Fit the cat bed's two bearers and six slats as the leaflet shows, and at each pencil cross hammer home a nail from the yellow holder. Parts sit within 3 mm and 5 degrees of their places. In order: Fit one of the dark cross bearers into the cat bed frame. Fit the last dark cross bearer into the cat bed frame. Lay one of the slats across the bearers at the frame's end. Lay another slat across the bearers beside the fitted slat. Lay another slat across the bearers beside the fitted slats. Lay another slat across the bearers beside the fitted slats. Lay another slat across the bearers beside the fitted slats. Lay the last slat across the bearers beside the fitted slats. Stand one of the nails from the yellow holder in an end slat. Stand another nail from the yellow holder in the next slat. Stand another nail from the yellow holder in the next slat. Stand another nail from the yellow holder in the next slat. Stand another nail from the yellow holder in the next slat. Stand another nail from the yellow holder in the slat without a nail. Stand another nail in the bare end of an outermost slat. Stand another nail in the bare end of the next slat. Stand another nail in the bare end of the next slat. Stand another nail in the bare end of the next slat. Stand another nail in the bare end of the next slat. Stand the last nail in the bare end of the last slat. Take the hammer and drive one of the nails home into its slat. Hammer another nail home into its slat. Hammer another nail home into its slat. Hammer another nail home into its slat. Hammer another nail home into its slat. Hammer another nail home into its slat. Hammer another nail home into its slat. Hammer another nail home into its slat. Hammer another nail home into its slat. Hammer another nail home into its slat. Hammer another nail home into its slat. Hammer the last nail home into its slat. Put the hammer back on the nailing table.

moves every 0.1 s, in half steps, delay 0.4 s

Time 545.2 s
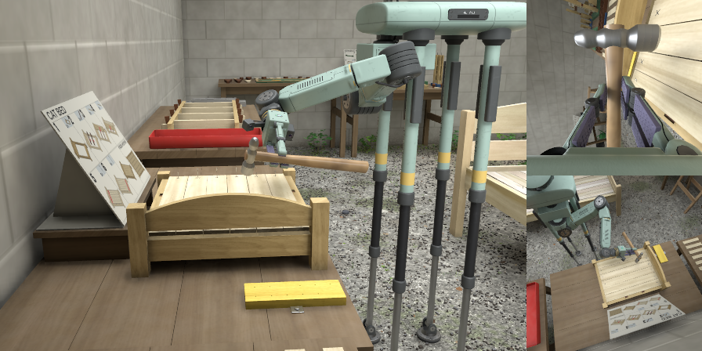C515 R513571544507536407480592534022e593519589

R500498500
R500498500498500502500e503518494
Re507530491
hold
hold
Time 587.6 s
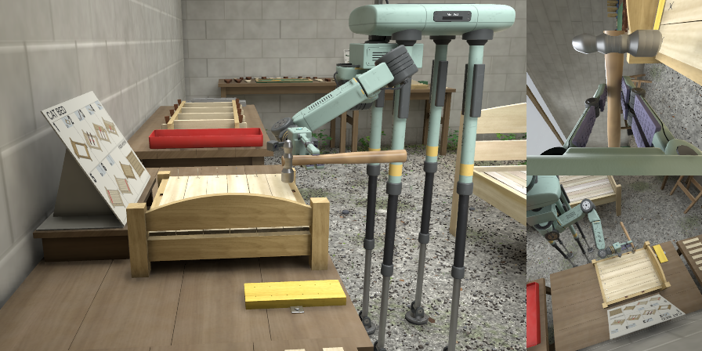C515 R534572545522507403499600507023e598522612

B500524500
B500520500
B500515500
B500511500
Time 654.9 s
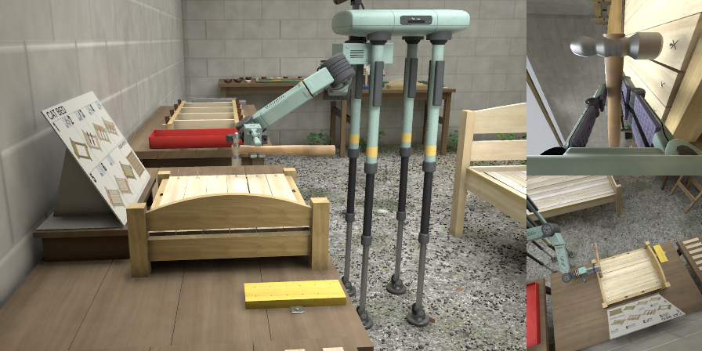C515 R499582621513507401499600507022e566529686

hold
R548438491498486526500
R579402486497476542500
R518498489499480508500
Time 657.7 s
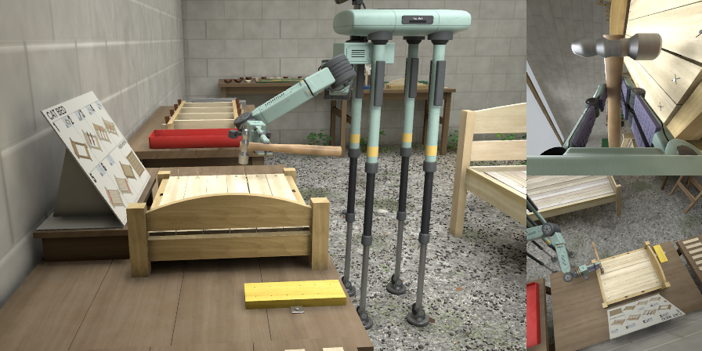C515 R500587619526509404496600508023e566531686

R420626507508502465500
R532442501497502520500
R593362499504504541500
R512484498502502498500
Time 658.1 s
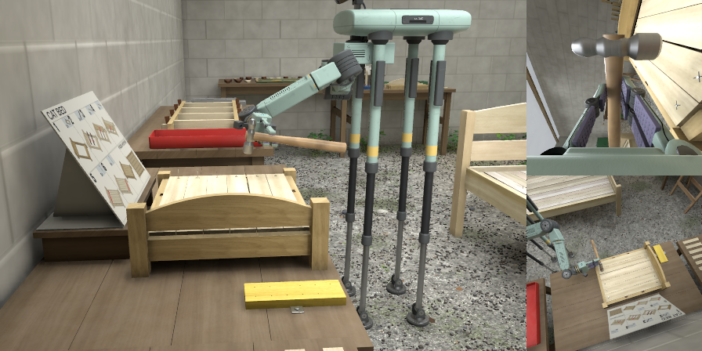C515 R505579619525509404489599506023e571527687

R408648508507502455500
R444584507504502476500
R565390498495500532500
R581384499
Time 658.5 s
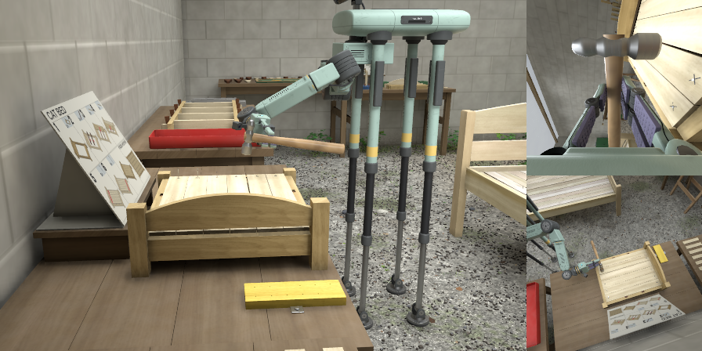C515 R509572619525509404482598504023e571527687

R473546502503502482500
R403652509507502455500
R481524505501500494500
R587358498497502544500
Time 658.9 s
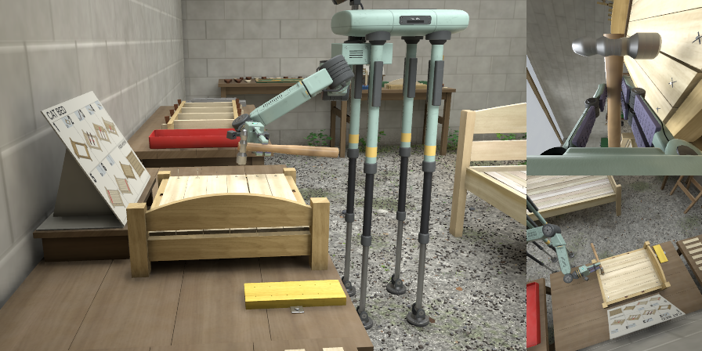C515 R507574619525508403483599504023e566531686

R549430496501502518500
R431614503506502462500
R420626507506502464500
R532438501497502522500
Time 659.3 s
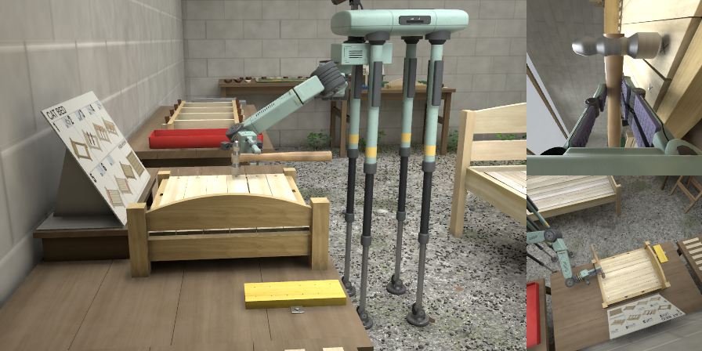C515 R501583619526507404491599505023e559536686

R587368500502504539500
R502500500503502494500
R408650508507500455500
R459562506503500484500
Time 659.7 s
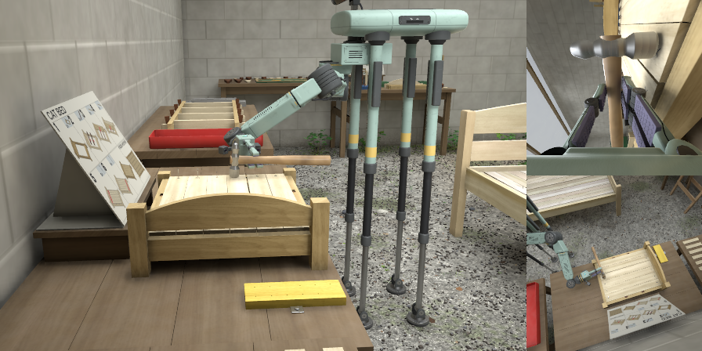C515 R497588619526506404496600505023e557538687

R578366496494500540500
R567404499500504524500
R457574503502500474500
R410644508503498458500
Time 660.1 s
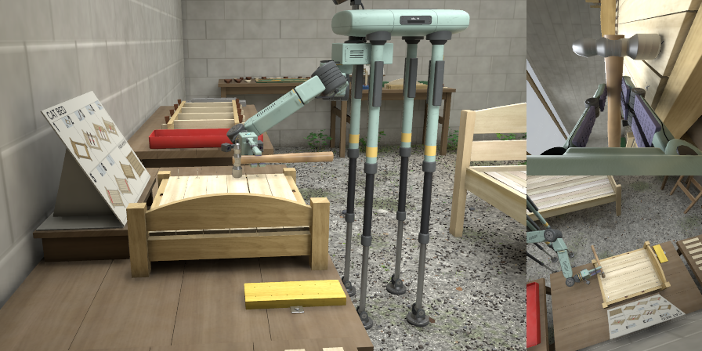C515 R497590619527505404499600505025e559536686

R508478501497500508500
R593350501501504545500e631386507
R536404502500502512500
R435536514507502469500
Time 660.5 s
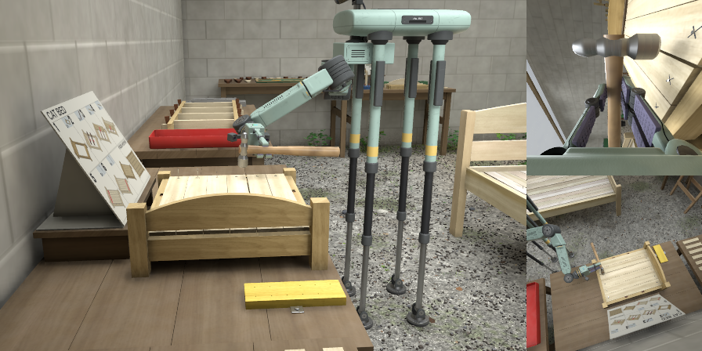C515 R499589619526508404498600508023e565532686

R417588513506502464500
R468552507
R506512501
hold
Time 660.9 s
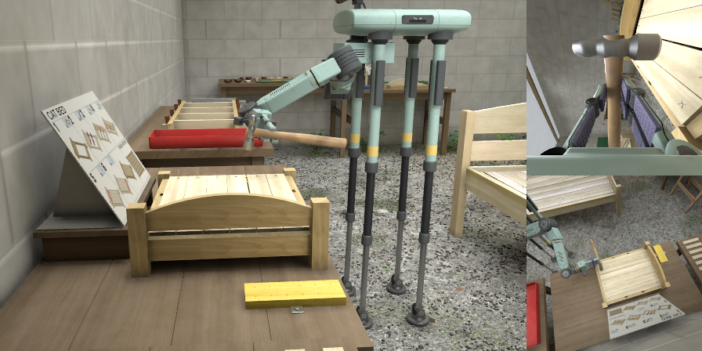C515 R505573619525509404488599506023e571524688

R498502500
hold
hold
R500486500
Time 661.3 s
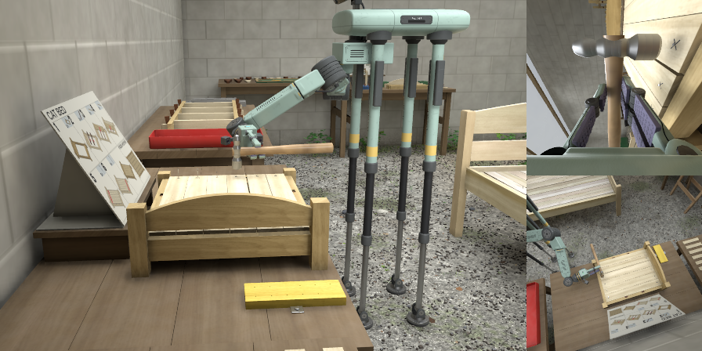C515 R498583621525507404499600507023e559532687

R500474500
R500466500
R500468502
R500480502
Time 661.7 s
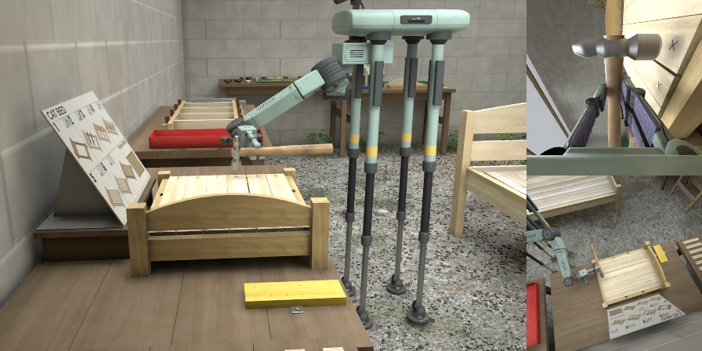C515 R498584621525507404499600507023e559532687

hold
hold
hold
hold
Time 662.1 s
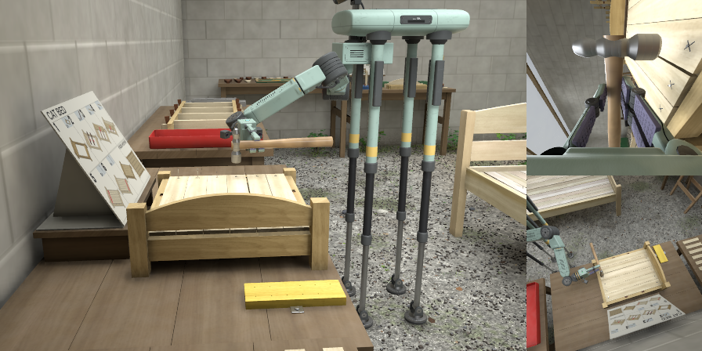C515 R498577621525507404499600507023e560528688

B501500500
B509499500
R500498500 B520499499
B528499498
B522500499
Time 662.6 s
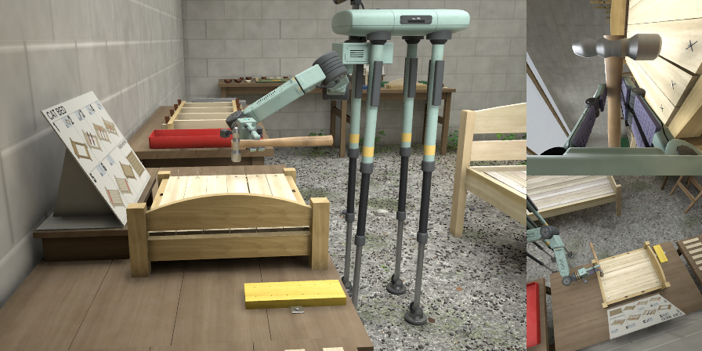C515 R498577621525507404499600507023e560528688

hold
hold
hold
hold
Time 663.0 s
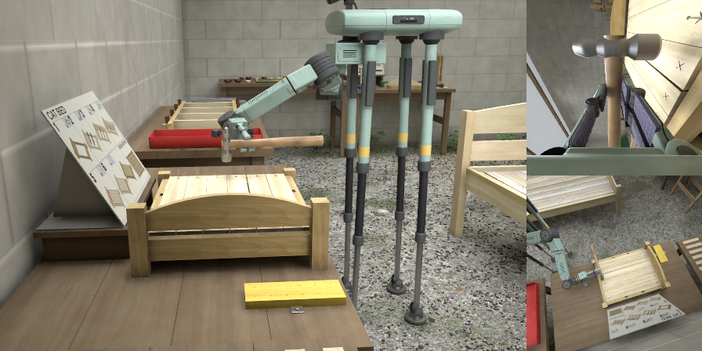C515 R489578621525507403500600507023e553528688

hold
hold
hold
hold
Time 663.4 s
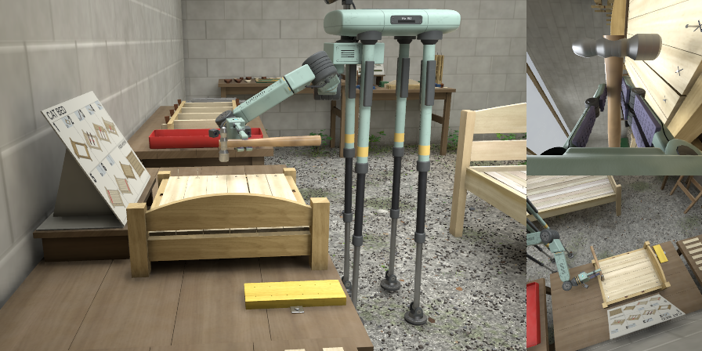C515 R488577620525507403499600507023e551528688

R500488500
R500478500
R500472500
R502474500
R502482500
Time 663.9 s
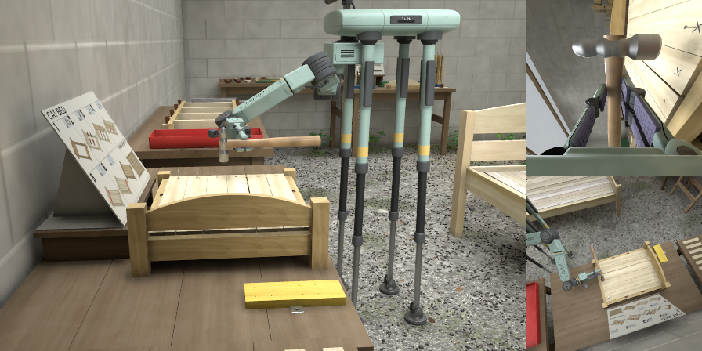C515 R488577621525507403499600507023e551528688

R500492500
hold
hold
hold
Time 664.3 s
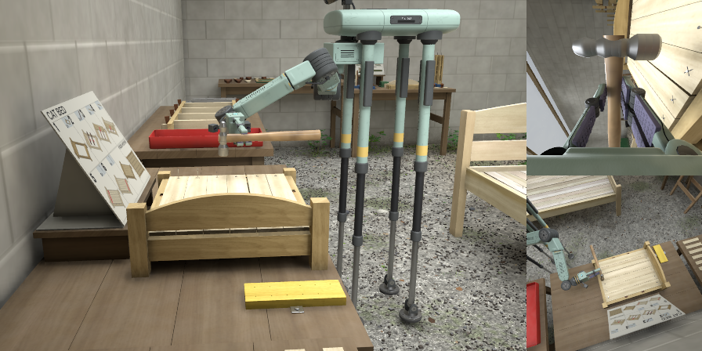C515 R488572621525507403499600507023e552525688

B500502500
B500506500
B500510500
B500515500
B500519500
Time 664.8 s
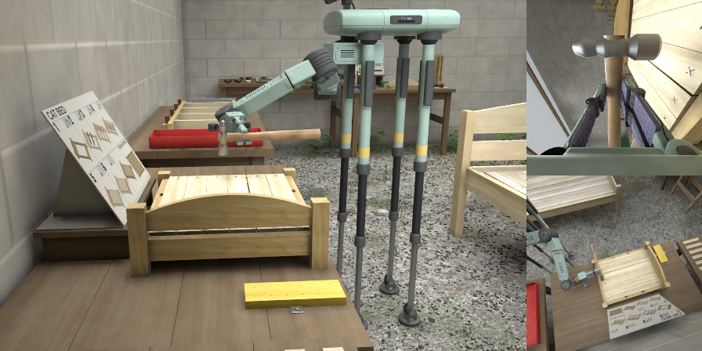C515 R488572620525507403499600507023e552525688

B500523500
B500526500
B500530500
B500533500
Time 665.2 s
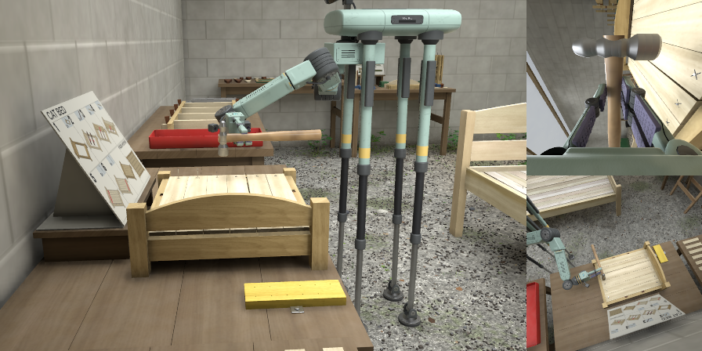C515 R488572617525507403499600507023e552525685

B500536501
B500539501
B500541500
B500543500
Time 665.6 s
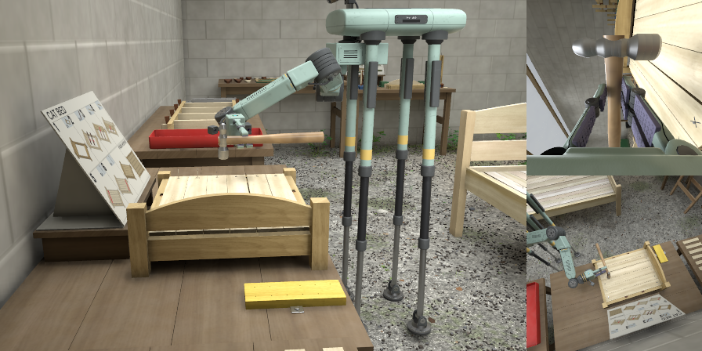C515 R489572606525507403499600507023e553525674

B500544500
B500546500
B500546500
B500546501
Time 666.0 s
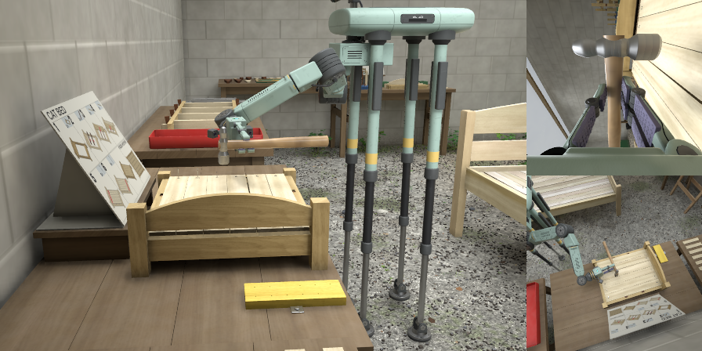C515 R491572590525507404499600507023e554525658

B500547501
B500546500
B500545500
B500543500
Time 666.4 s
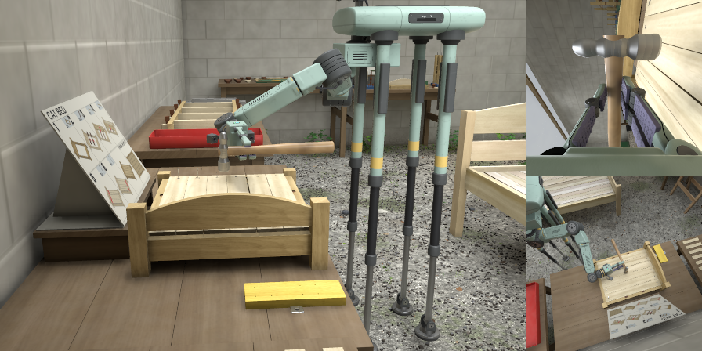C515 R492572572525507404499600507023e556525640

B500541500
B500540500
B500537500
B500535501
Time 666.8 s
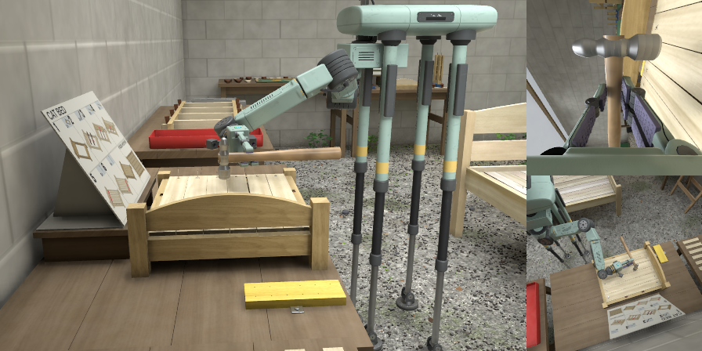C515 R494572553525507404499600507023e557525620

B500531501
B500529500
B500525500
B500521500
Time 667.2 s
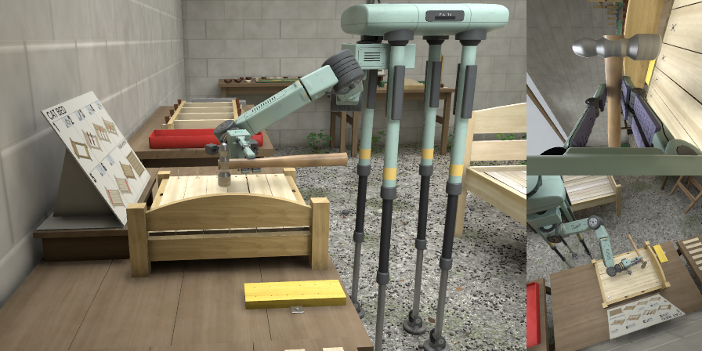C515 R495572536525507404499600507023e559525604

B500516500
B501512500
B501508500
hold
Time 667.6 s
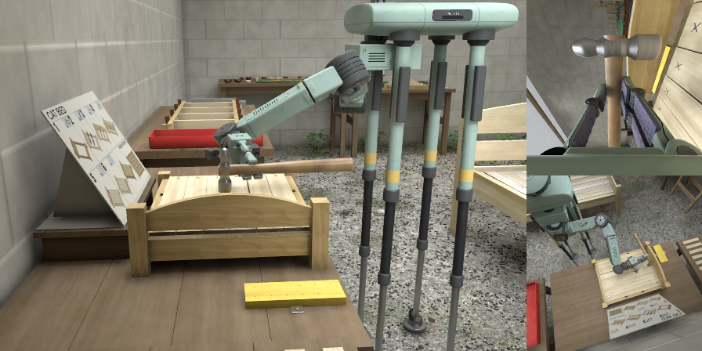C515 R496572524525507404499600507023e560525592

hold
hold
R504504513
R506510525502500502500
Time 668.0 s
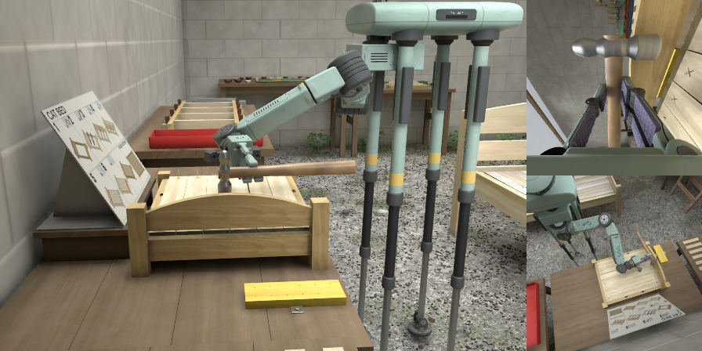C515 R497572518526507404499600507023e560525586

R511508532513498510500
R515502531525496518500
R525496536536496526500
R530494543540494531500
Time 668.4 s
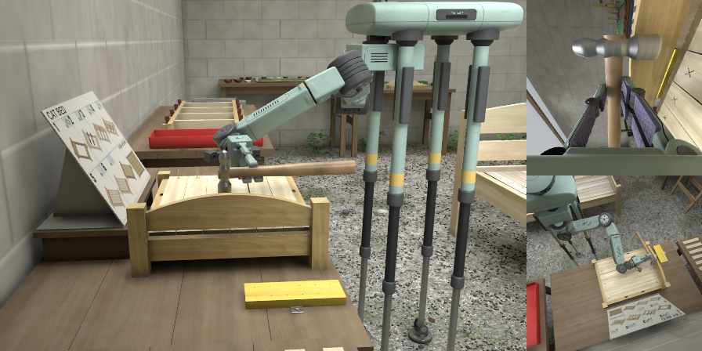C515 R497573519526507404499600507023e560525586

R533490548543494533500
R532492552545494534500
R532492552545494534500
R530492551544494531500
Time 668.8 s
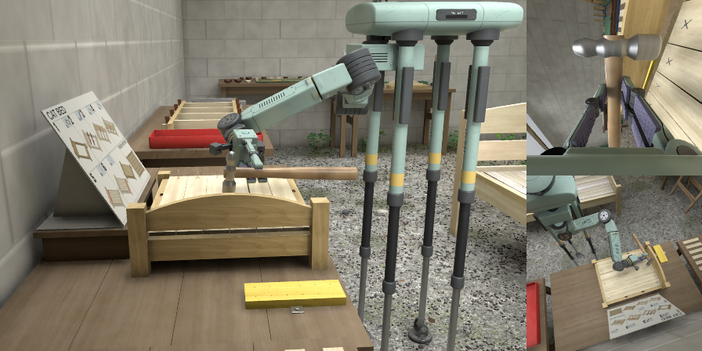C515 R500574526525525407488597523023e567523586

R526492551544494531500
R522494552544492531500
R516496551540484531500
R510500550534476526500e522518500
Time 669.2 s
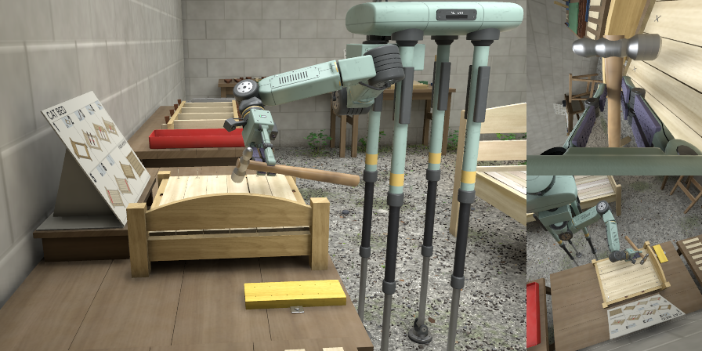C515 R506573536519558421466579550023e584521586

R506502550529466521500e501514496
R502502551528458517500e487512494
R496504552528454517500e483504495
R492506551528454517500e488484502
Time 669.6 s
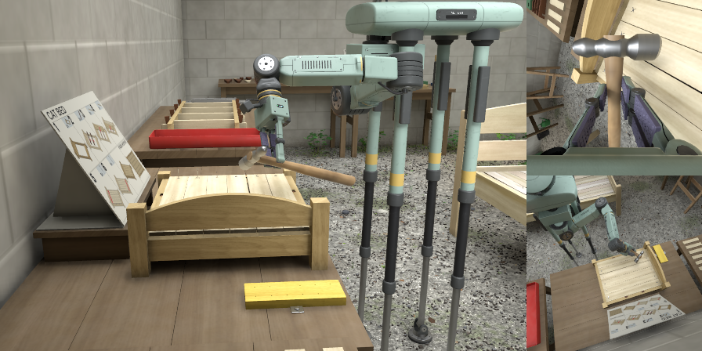C515 R511572547508582443447552567023e597525587

R490506551526454516500e491484503
R490506551526454516500e496506497
R490506553526454516500e501520494
R492506551526454516500e507522495
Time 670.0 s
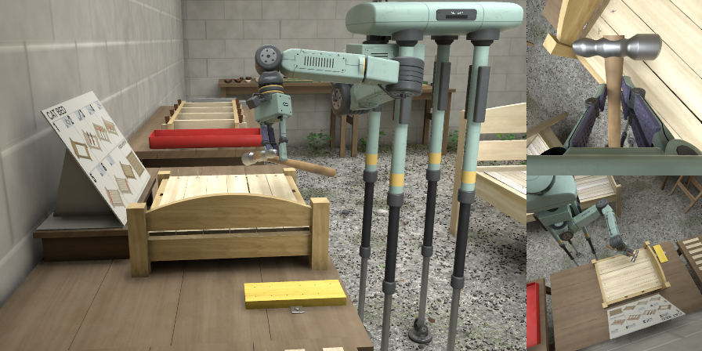C515 R512573557509593463424530557023e596527586

R492504551528454517500e511520498
R492506549526456516500e516524499
R491514545524460514500e519530497
R492528539520464513500e521534497
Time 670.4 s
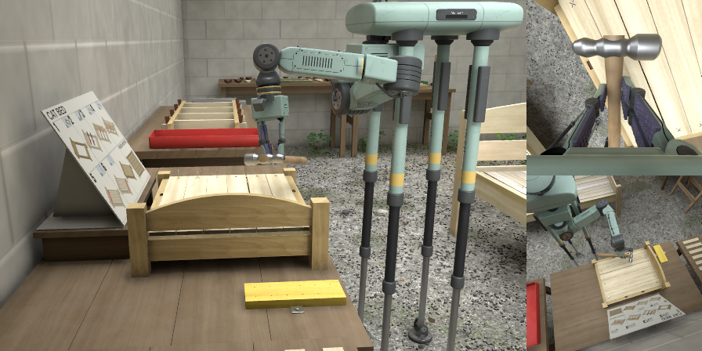C515 R510575567507598484406512533023e595528586

R496552524513478508500e519538497
R498572510e512538498
R500568502e507536497
R500552500e504524499
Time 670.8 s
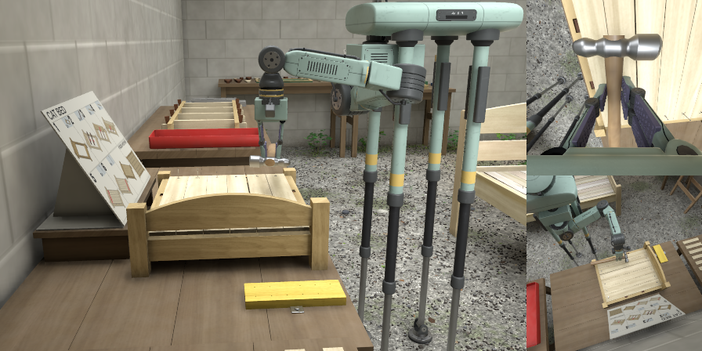C515 R508577578498600503400498502023e597533585

R500534500
R502530500500500500522
R500514500
hold
